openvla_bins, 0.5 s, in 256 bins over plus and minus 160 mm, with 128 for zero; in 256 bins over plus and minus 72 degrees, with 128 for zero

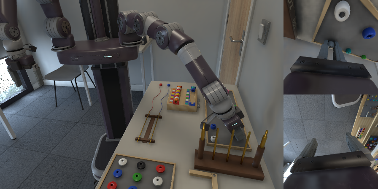R -508 -52 818, 8 87 49, 100 -5 -6, 94. L 362 149 681, 57 69 44, -8 -49 87, 21. Base. Camera 519, -8 -87 -49

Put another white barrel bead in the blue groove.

128 128 128 128 128 128 255 115 82 151 120 92 139 49 128 128 128
